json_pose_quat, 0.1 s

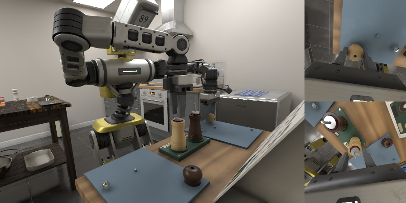R 418 6 146, 1 0 -100, 95 -31 1, 43. L 315 326 46, -1 0 -100, 11 -99 0, 46. Base. Camera 792 -356 284, -81 56 -19, 58 81 -5
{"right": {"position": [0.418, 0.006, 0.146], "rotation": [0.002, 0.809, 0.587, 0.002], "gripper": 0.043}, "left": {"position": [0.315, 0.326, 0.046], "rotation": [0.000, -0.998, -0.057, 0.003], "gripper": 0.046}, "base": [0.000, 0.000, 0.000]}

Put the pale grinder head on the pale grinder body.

{"right": {"position": [0.422, 0.003, 0.175], "rotation": [0.002, 0.801, 0.598, 0.002], "gripper": 0.056}, "left": {"position": [0.322, 0.305, 0.075], "rotation": [0.001, -0.998, -0.056, 0.003], "gripper": 0.040}}
